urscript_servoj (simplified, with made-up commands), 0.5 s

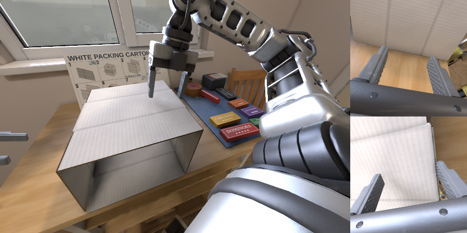R joints 120 68 -88 116 -62 98 75, 352 -246 201, 9 22 -97, -35 -91 -23, 80. L joints 65 32 -44 65 126 -99 -74, 490 116 130, -33 -87 -37, -93 36 0, 60. Torso joints 233. Base. Head -42 38. Camera 104 -58 358, 59 -53 -62, -67 -74 0
right: servoj([2.0926, 1.1932, -1.5274, 2.0310, -1.0784, 1.7186, 1.3095])
right: rq_move(69)
left: servoj([1.1387, 0.5629, -0.7632, 1.1340, 2.1959, -1.7232, -1.2947])
left: rq_move(116)
set_torso([0.233])
set_base([0.000, 0.000, 0.0000])
set_head([-0.7305, 0.6635])

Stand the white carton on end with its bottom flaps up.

right: servoj([2.0476, 1.6771, -1.4486, 1.9675, -0.8704, 1.6378, 0.8773])
right: rq_move(70)
left: servoj([0.9972, 0.5003, -0.7263, 1.2950, 2.2502, -1.5339, -1.2399])
set_base([0.000, 0.000, -0.0001])
